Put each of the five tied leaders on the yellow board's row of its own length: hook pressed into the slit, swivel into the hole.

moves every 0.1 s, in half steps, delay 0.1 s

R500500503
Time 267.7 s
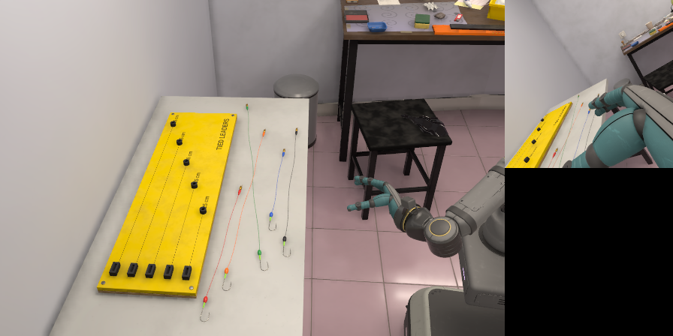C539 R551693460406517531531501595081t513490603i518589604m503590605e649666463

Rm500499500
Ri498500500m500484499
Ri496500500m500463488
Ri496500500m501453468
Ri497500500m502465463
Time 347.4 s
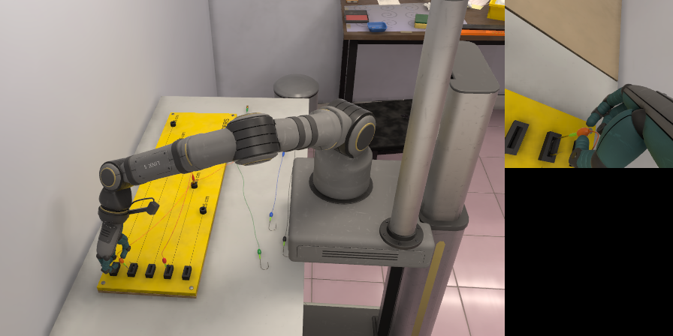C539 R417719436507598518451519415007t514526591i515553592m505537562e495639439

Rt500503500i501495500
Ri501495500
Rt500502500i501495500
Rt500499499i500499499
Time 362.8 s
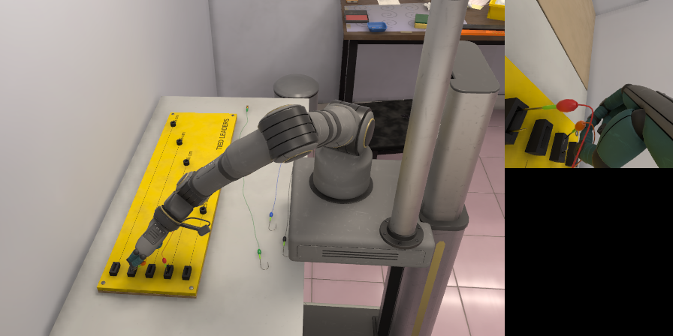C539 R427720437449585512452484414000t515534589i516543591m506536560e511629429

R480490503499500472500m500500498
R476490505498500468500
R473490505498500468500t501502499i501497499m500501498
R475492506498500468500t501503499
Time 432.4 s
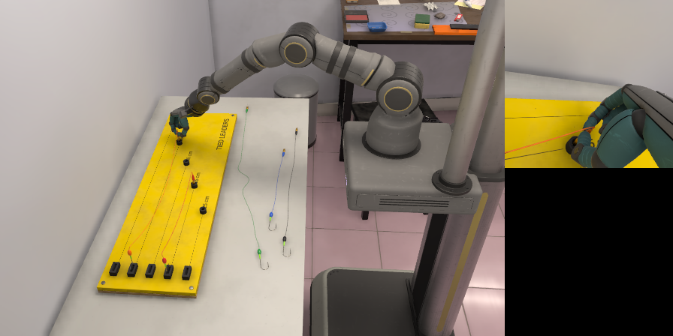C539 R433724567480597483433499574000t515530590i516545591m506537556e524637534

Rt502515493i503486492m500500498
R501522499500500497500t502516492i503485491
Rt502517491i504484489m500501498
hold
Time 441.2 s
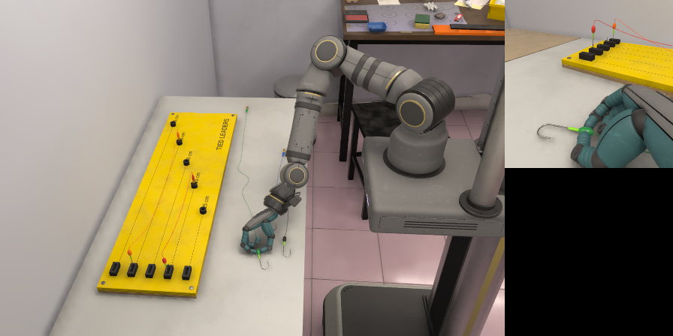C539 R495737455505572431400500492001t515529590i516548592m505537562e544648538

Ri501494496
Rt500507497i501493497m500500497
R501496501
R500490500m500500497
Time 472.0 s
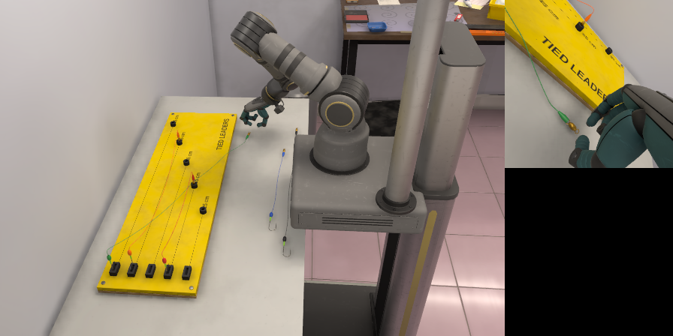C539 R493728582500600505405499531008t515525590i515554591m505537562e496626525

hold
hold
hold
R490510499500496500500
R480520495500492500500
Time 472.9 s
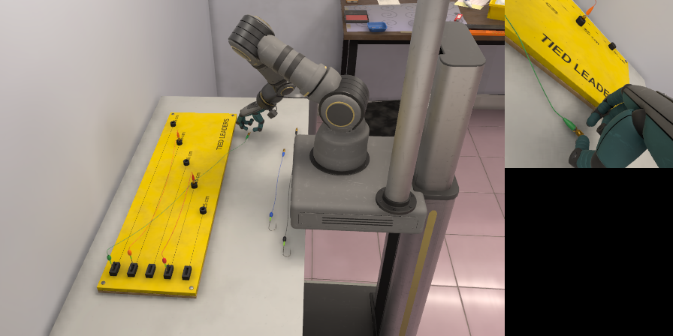C539 R489733581501600503405500531008t515525590i515554591m505537562e494628525

R490526499e489526503
R494518500
hold
R500506500
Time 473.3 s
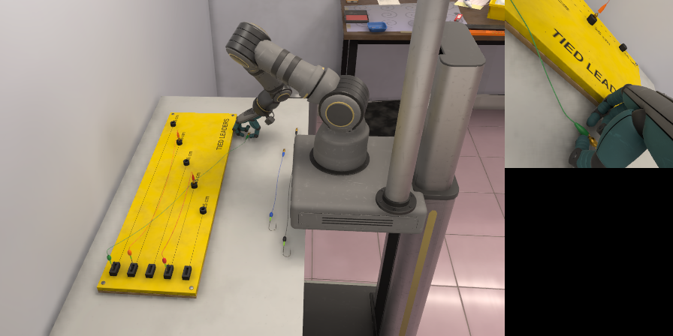C539 R486738580501600503404500528007t515525590i515553591m505537562e493633526

hold
Ri500501501
hold
Ri500501502
Rt500505500i500496501
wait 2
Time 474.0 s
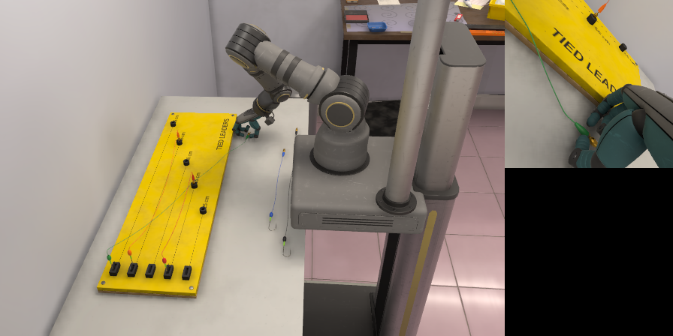C539 R486738580501600503404500528006t515526590i515553591m505537562e492633526

R501504499i500496501
hold
Rt500502501i500496501
Rt500503501i500496501
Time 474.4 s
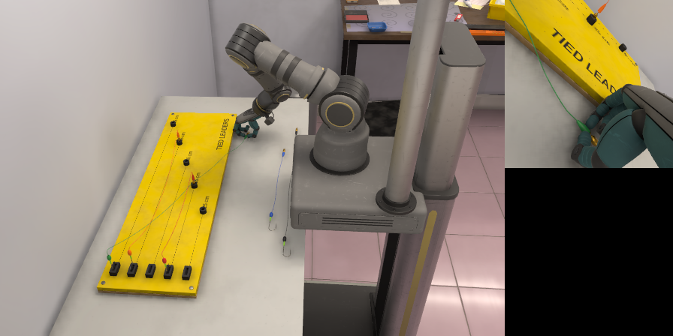C539 R486738580501600503404500528000t515530590i515548591m505537562e492633526

Rt500501500i500498501
Rt500500499i500499500m500500499
Rt500502498i500498498m500500497
R501504499
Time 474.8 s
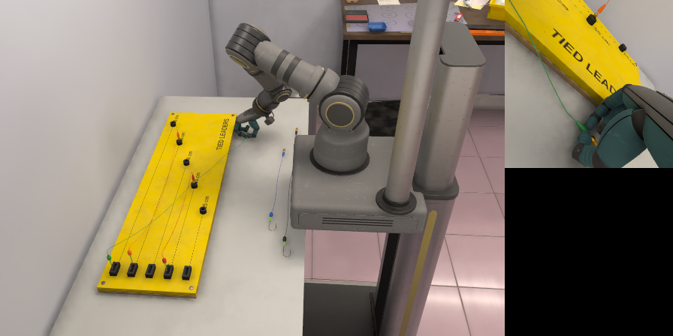C539 R486738580501600503404500528000t515531590i516547591m505536562e492633526

R501500499t501503499i501497500m500500497
R500494497i500497500m500500497
R499486496
R497474494t500503499m500500497
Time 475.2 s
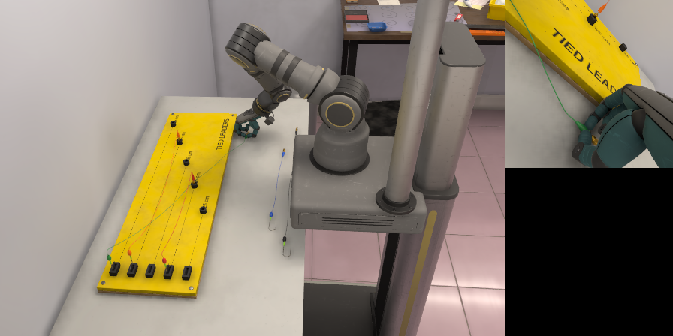C539 R486738580501600503404500528000t515531590i516546591m505537558e493633526

R496462493
R494456494499502501500i500497499m500500498
R494450497493508504500i501497498m500501498
R489432503486516509500
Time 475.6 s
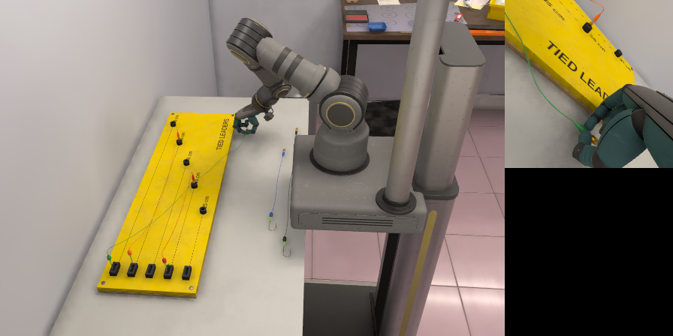C539 R486732579501600503404500528000t515531590i516546592m505537556e494628523

R483406509479526513500e538438481
R475384512472534518500e546430475
R465372513468540519500e550430471
R447378518465542522500e545444474
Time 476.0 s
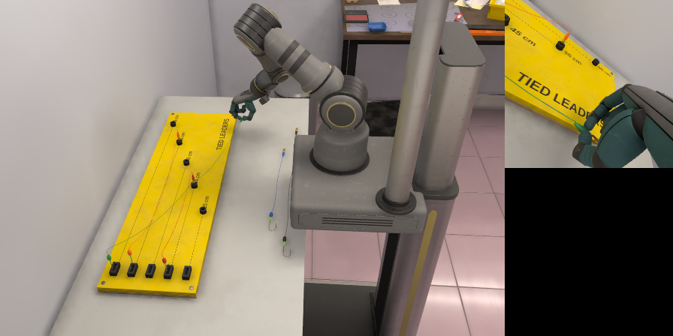C539 R483718580494600493409497541000t515531590i516546591m505538554e500618520

R421396524465542522500e528466480
R397420523466540520500e507490487
R376446517472536518500
R366468501478528515500
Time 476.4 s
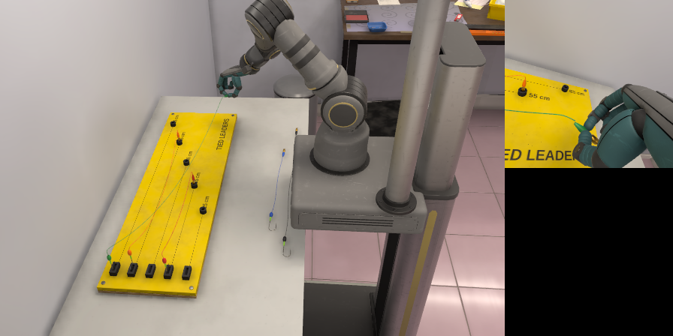C539 R471699583478595477422497562000t515531590i516546591m505538554e505611516

R363486487483520512500
R378496480489514509500
R403502479
R436502486497504503500
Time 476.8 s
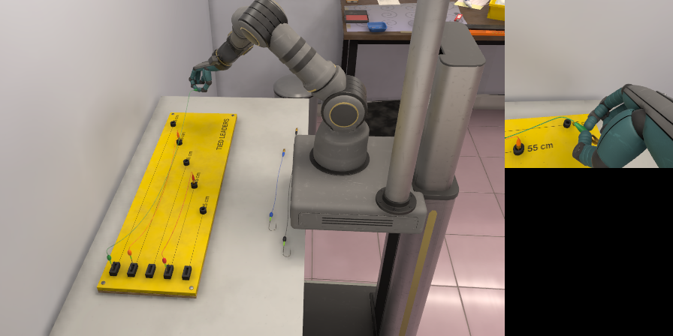C539 R448695582468590470431500572000t515531590i516546591m505538554e501614514

R466500492
R486500497499502501500
hold
R500500500
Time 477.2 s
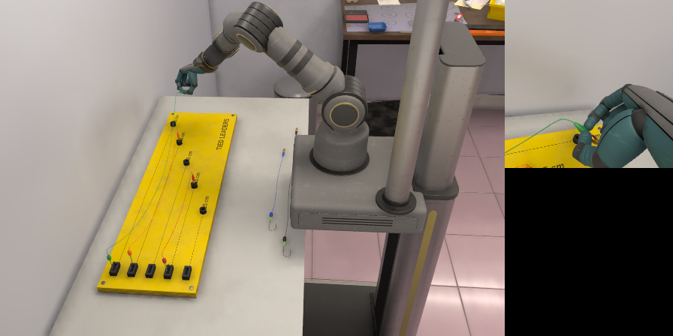C539 R440695580467589469432500574000t515531590i516546591m505538554e499616513

hold
hold
hold
hold
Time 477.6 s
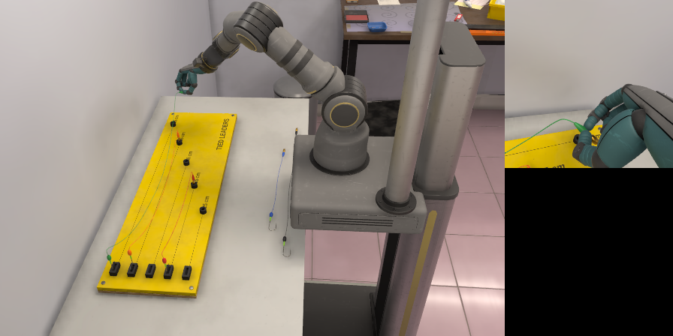C539 R440695580466589469433500574000t515531590i516546591m505538554e499616513

R501500501
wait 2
B500499500
B499491500
B499478500
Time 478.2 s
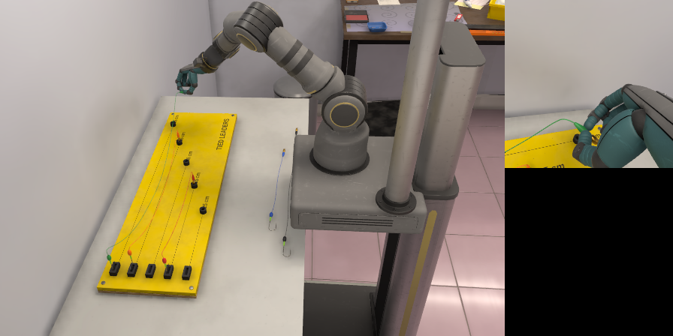C539 R440695580466589469433500574000t515531590i516546591m505538554e499616513

Rt501503499i500496498 B499471500
B499475500
R499500499 B499488500
hold
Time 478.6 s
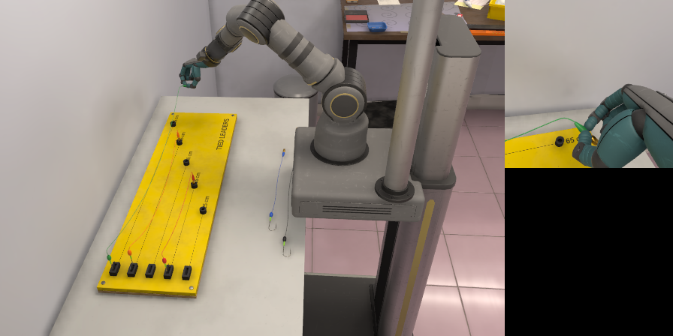C539 R442696591466589469433500574000t515531590i516546591m505538554e500616523

hold
hold
hold
hold
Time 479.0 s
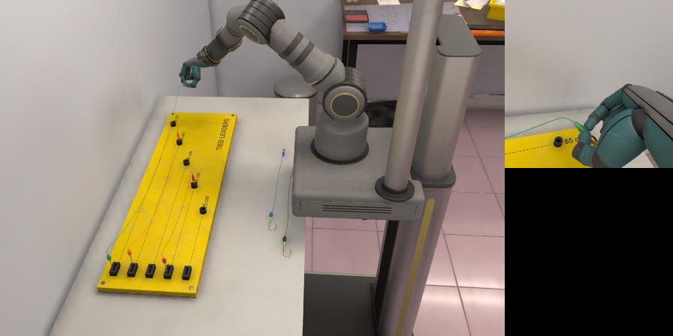C539 R442695590466589469433500574000t515531590i516546591m505538554e501616524

hold
hold
R499502501499500501500
R490512502490500510500
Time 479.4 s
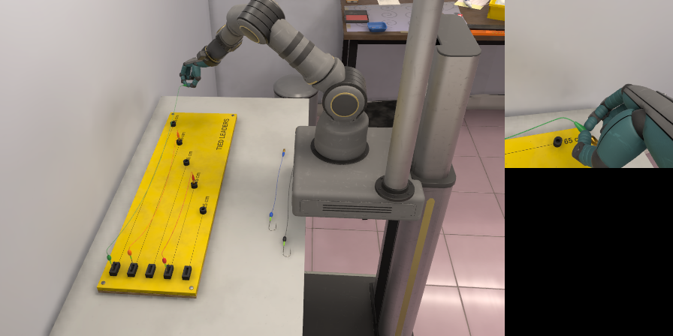C539 R442696591466589469433500574000t515531590i516546591m505538554e501616524

R479524502481500520500
R462544502467500537500
R449558504456500549500
R441568507447500558500
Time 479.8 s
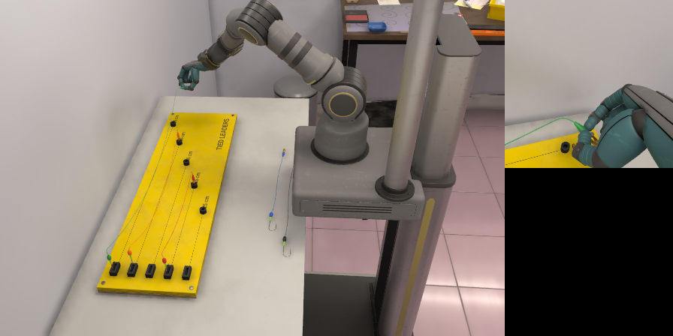C539 R438699590458582461432501574000t515531590i516546591m505538554e499620529

R439572505446500562500
R446576504449502559500
R456576505454502553500
R472572503465502539500
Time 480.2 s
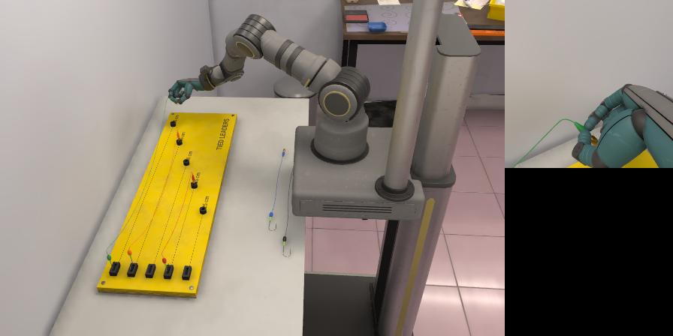C539 R427710590436549441432500573000t515531590i516545591m505538554e497638545

R486564503478502526500
R494550500
R497536500
R499524499t500502500i500498499m500500501
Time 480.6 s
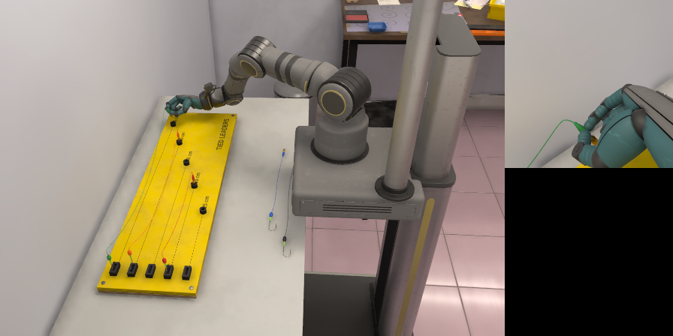C539 R424720591429527435432500574000t515531590i516545591m505538554e498655553

R500518500
R500514500m500499502
R500512500
R503510503m500500502
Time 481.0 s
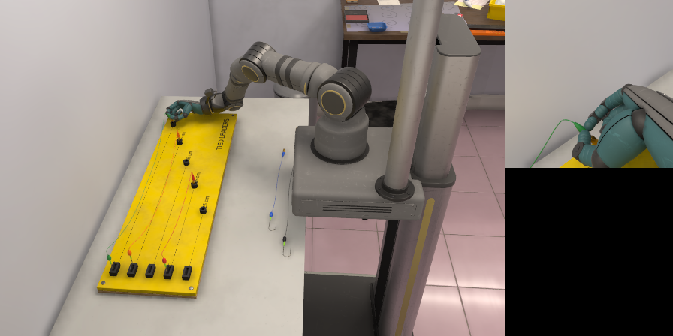C539 R423724591429526435433500574000t515531591i516546591m505537555e499658554

R504510504
R506508506
R506506506
hold
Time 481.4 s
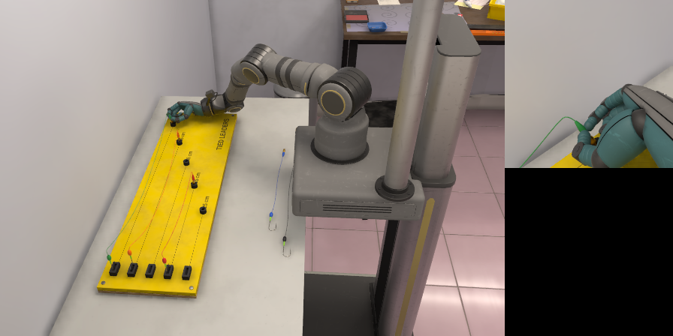C539 R424726591429526435433500574000t515531591i516546591m505537557e499660554

hold
hold
Rt500503498i501497498m500500499
Rt500504498i501496498
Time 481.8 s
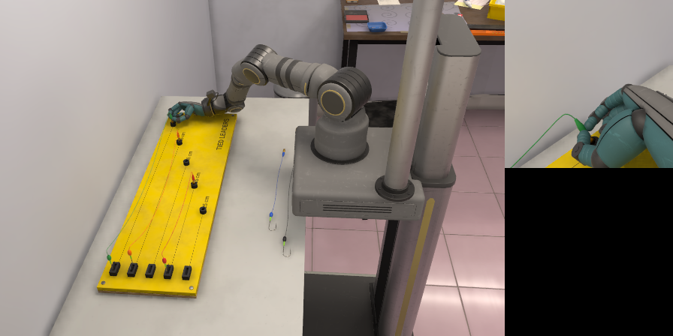C539 R425726592429526435433500574000t515531591i516546592m505537557e500660554

Rt500502499i500498499
R500502500t500500501i499500500m500500501
Rt500499500i500501500m500500501
Rt500498500i500502500
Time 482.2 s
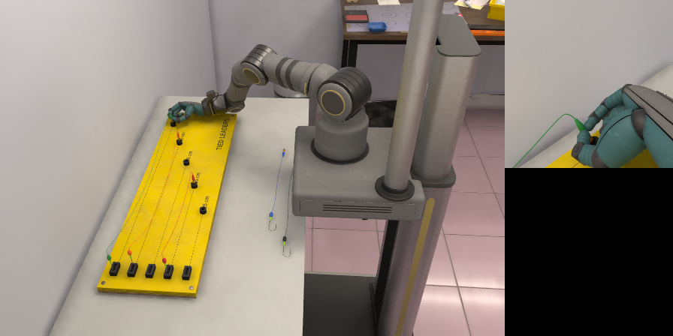C539 R425726592429526435433500574000t516531591i516546592m505537556e500660554

R499498499499500501500t500497500i500503500
Rt500496500i500503500
R500498500t500496500i499506500m500500502
Rt499497500m500499504
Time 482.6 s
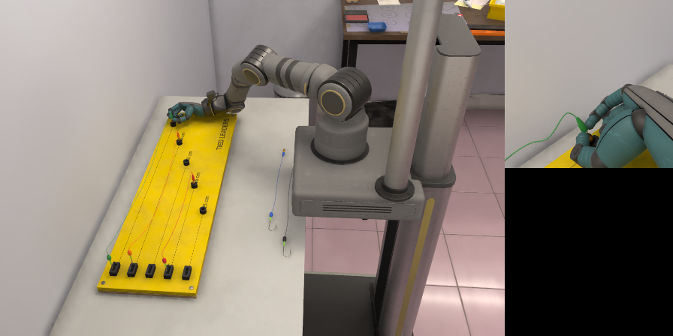C539 R424726592429526435433500574003t516528591i516549592m505537557e500661554

R500500500
Rm500500503
Rt500500499
R500498500
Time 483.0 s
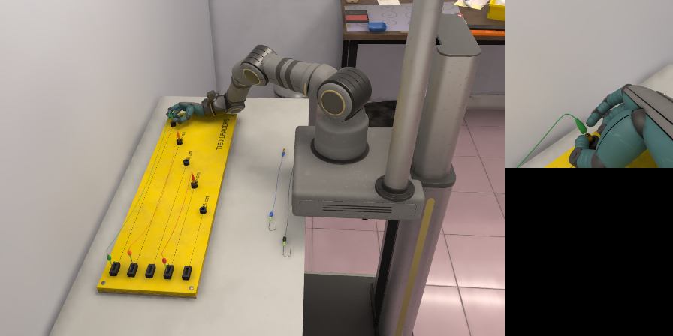C539 R425726592429526435433500574007t515525591i515554592m505536561e500661555

R500496500507500493500m500500501
R500492500518500481500
R500490500530500465500e471442461
R499488499543500452500
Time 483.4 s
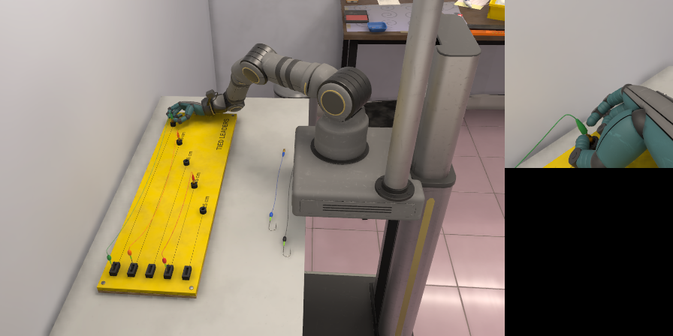C539 R425726592430531436433500574007t515525590i515554592m505536562e499659554

R499484499551500444500
R499484499555500440500
R499484499557500438500
R499484499555500437500
